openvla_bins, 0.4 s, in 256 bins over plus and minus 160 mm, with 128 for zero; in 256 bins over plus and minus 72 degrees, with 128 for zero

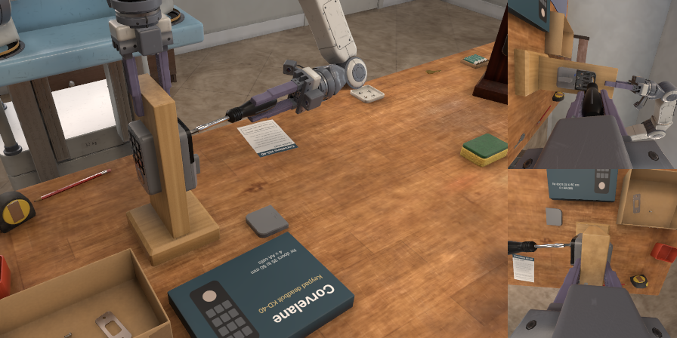R -163 -104 751, 1 81 59, -86 31 -41, 35. L 5 -113 865, -79 36 -50, 15 -67 -73, 29. Camera 649, -1 -80 -60

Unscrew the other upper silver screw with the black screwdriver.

128 128 128 128 128 128 80 127 125 128 58 162 83 60
